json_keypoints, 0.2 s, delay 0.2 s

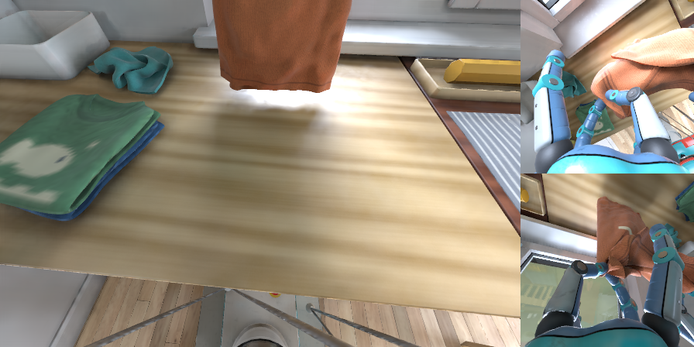R 480 -102 381, 31 8 -95, 46 86 22, 0, tips 0 -7 120, 76 0 121, 0 5 118, -75 0 122. L 498 40 382, 29 -13 -95, 9 -98 16, 0, tips 0 6 119, 76 0 122, 0 -8 121, -75 0 122. Base. Head 0 56. Camera 149 0 240, 56 0 -83, 0 -100 0
{"right": {"points": [442.5, -111.0, 494.7, 475.6, -110.1, 378.9, 484.8, -92.9, 383.4], "thumb": [0.0, -7.4, 120.3], "index": [75.6, 0.0, 121.4], "middle": [0.0, 5.4, 118.5], "ring": [-75.5, 0.0, 122.1]}, "left": {"points": [462.8, 55.0, 495.6, 498.5, 30.0, 383.3, 496.7, 49.9, 380.1], "thumb": [0.0, 5.8, 119.3], "index": [75.7, 0.0, 121.9], "middle": [0.0, -7.9, 120.5], "ring": [-75.5, 0.0, 121.9]}, "base": [0.0, 0.0, 0.000], "head": [0.002, 0.977]}

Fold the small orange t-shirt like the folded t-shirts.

{"right": {"points": [480.0, -115.2, 517.1, 519.3, -114.9, 403.3, 528.2, -97.7, 408.1], "thumb": [0.0, 16.3, 100.7], "index": [75.3, 0.0, 121.6], "middle": [0.0, -24.4, 89.7], "ring": [-75.9, 0.0, 121.8]}, "left": {"points": [498.5, 50.1, 517.6, 540.2, 24.6, 407.5, 538.6, 44.3, 404.2], "thumb": [0.0, -16.6, 100.7], "index": [76.2, 0.0, 121.2], "middle": [0.0, 26.0, 86.6], "ring": [-75.4, 0.0, 121.4]}}
